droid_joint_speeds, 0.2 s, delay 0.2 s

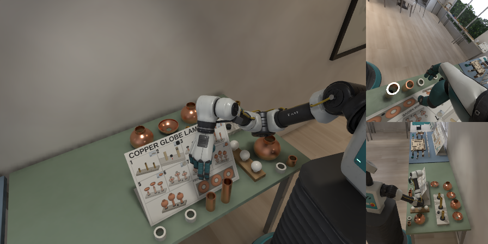R joints 22 39 124 73 -100 -19, 426 -244 201, -4 3 -100, 54 84 0, 52, tips 15 13 125, 24 80 126, 6 80 125, -10 40 67, -21 39 60. Torso joints 340. Base. Camera 607 255 857, -16 -75 -64, -97 24 -5

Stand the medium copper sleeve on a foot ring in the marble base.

[-0.20, -0.34, -0.21, -0.40, 0.04, -0.55, 0.45, 0.000, 0.000, 0.000, 0.000, 0.000, 0.000, 0.000, 0.000, 0.000, 0.000, 0.000, 0.000, 0.000, 0.000, 0.000, 0.000, 0.000, 0.000, 0.00]
